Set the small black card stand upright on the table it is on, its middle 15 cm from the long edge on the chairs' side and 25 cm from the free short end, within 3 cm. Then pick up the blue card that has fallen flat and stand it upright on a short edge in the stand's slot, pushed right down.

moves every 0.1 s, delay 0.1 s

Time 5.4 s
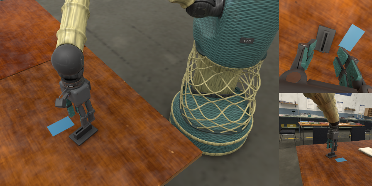C544 R450663390500600500424500565056e461566504

R500525493501499500486
R500524497e498511490
R501519499500500500496
R501511501499500500500
R501506500
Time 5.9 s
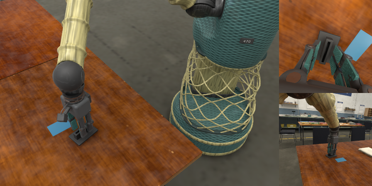C544 R450675387500600501423500564035e461570498

hold
hold
R500499501500500500464
hold
R501499500
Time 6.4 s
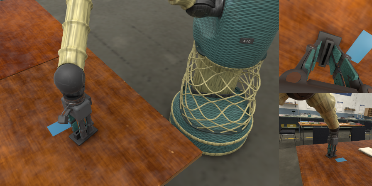C544 R450676387500600500423500564023e461570497

hold
hold
hold
R501492500
R503485499500499500500
R509480494500493500500
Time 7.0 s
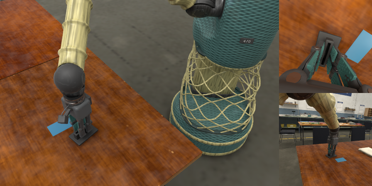C544 R450675387500600500423500564017e461570498

R515481488500487500500
R521488483500484501500e505498488
R524495481500483500500
R524499481500483500500
R524499481499483500500
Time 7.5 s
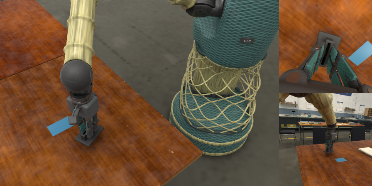C544 R458669380500600501411500545017e464568493

R526498481499482500500
R525498481500482500500
R525498480500483500500e507504482
R525499481499483500500e507504483
R524501482499483500500e508503482
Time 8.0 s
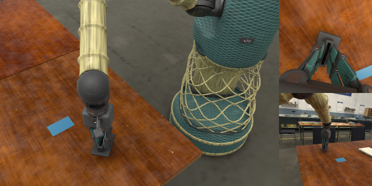C544 R471669370500600501401500514017e468568482

R523503482500483500500e508505481
R518509486500487500500e506506484
R512515491499491500500
R506514496
R502510499
